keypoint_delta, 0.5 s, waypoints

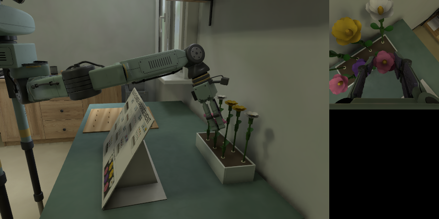R 195 266 695, 42 89 -19, -41 0 -91, 48. Base. Camera 465, 1 31 95, 100 -2 0

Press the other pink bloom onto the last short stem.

R524512493499500493508500509 B500500500
